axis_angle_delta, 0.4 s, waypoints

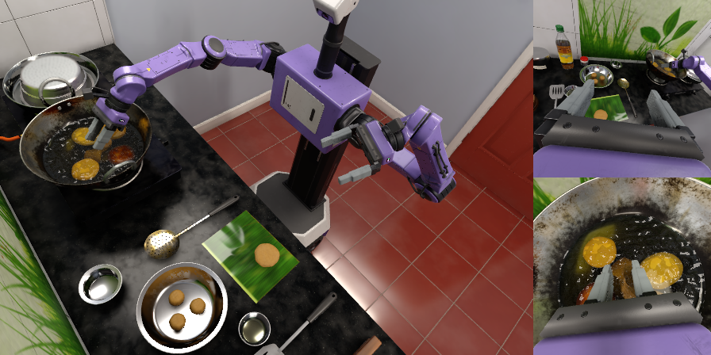R 811 -200 199, 70 4 -71, 6 -100 0, 35. L 443 364 419, 85 -38 -38, -36 -92 11, 94. Camera 954 605 1033, -45 -39 -80, -75 65 12

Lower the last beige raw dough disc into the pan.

right position: -5.0 0.6 7.4; rotation: 0.61 -0.32 0.73 0.3; gripper: 3.7
left position: 0.0 0.0 0.0
